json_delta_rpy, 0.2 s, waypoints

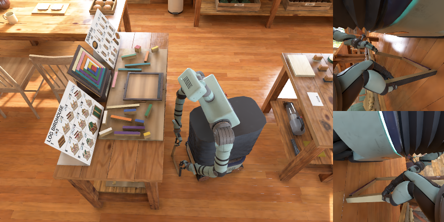R 324 -136 192, 45 23 -86, -32 94 8, 0, tips 10 32 104, 17 36 101, 4 52 106. L 350 92 204, 58 -4 -82, 12 99 4, 7, tips 15 -29 105, 18 -49 105, 4 -48 104. Base. Camera 654 821 2048, -15 -58 -80, -97 25 -1

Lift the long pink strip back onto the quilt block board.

{"right": {"position": {"x": 0.5, "y": 1.9, "z": -2.0}, "rotation": {"roll": 0.3, "pitch": 0.0, "yaw": -0.2}, "thumb": {"thumb_x": 6.7, "thumb_y": 14.1, "thumb_z": -5.2}, "index": {"index_x": -0.1, "index_y": -1.7, "index_z": -0.9}, "middle": {"middle_x": 0.2, "middle_y": -13.8, "middle_z": -6.8}}, "left": {"position": {"x": -1.4, "y": 2.4, "z": 0.0}, "rotation": {"roll": -0.2, "pitch": 0.5, "yaw": -2.5}, "grip": 0.00, "thumb": {"thumb_x": 0.6, "thumb_y": -23.0, "thumb_z": -10.0}, "index": {"index_x": -1.6, "index_y": 15.2, "index_z": -7.0}, "middle": {"middle_x": 0.1, "middle_y": 6.5, "middle_z": -3.2}}, "base": {"forward": -0.8, "left": -0.4, "turn_left": 0.0}}
